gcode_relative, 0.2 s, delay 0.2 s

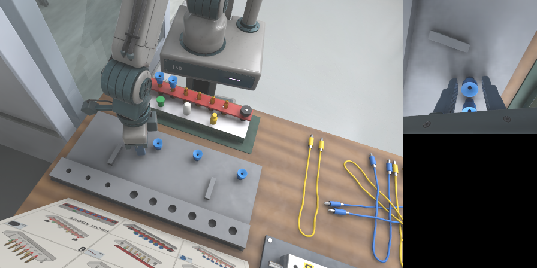R 522 -76 20, 0 0 -100, -96 -29 0, 36. Camera 812 80 588, -53 -2 -85, -18 98 9

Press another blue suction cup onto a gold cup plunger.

G91 G1 X0.0 Y0.0 Z0.0 A0.0 B0.0 C0.0 S9.2
